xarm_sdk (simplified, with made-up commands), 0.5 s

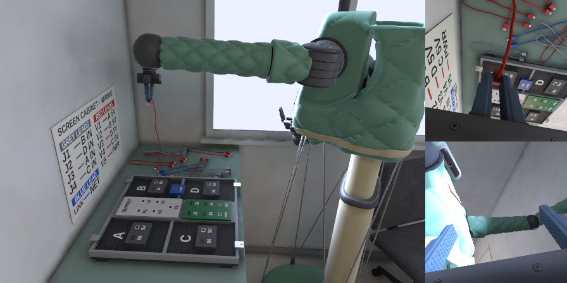R 244 -190 1178, 20 47 86, 98 -15 -14, 110. L 876 136 1228, -11 26 -96, -92 -39 0, 11. Base. Camera -108 1272 1664, 44 -80 -41, -88 -48 1
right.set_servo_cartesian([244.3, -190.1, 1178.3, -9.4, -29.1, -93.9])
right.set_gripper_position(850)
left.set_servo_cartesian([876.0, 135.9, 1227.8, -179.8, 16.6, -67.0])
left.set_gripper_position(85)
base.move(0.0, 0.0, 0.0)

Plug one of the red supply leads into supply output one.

right.set_servo_cartesian([244.1, -189.2, 1178.1, -9.5, -29.2, -93.9])
left.set_servo_cartesian([881.8, 121.5, 1333.0, -179.9, 6.2, -66.9])
left.set_gripper_position(0)
